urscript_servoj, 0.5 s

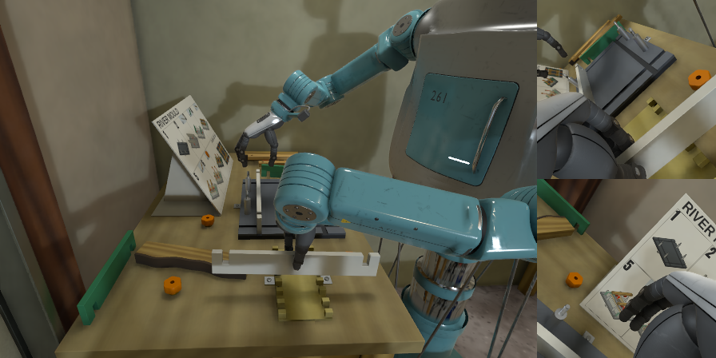R joints 32 52 -42 123 24 -86 65, 456 -275 143, 2 0 -100, 97 -26 1, 57, tips 15 11 124, 22 82 126, 4 83 126. L joints 47 11 -39 68 68 -87 -72, 474 57 77, 0 0 -100, 25 97 0, 6, tips 15 -37 124, 21 -58 126, 4 -59 125. Torso joints 383. Base. Camera 656 446 431, -28 -87 -41, -95 30 2
servoj([0.5583, 0.9050, -0.7259, 2.1482, 0.4112, -1.4932, 1.1370]) # right
rq_move(105) # right
set_thumb([0.015, 0.011, 0.124]) # right
set_index([0.022, 0.082, 0.126]) # right
set_middle([0.004, 0.083, 0.126]) # right
servoj([0.8192, 0.1970, -0.6827, 1.1949, 1.1891, -1.5184, -1.2649]) # left
rq_move(239) # left
set_thumb([0.015, -0.037, 0.124]) # left
set_index([0.021, -0.058, 0.126]) # left
set_middle([0.004, -0.059, 0.125]) # left
set_torso([0.383])
set_base([0.000, 0.000, 0.0000])

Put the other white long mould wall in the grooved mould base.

rq_move(103) # right
servoj([0.8988, 0.2198, -0.6432, 1.3481, 1.2403, -1.6574, -1.1020]) # left
rq_move(255) # left
set_thumb([0.017, -0.056, 0.118]) # left
set_index([0.020, -0.044, 0.121]) # left
set_middle([0.004, -0.053, 0.123]) # left
set_base([0.000, 0.000, -0.0001])
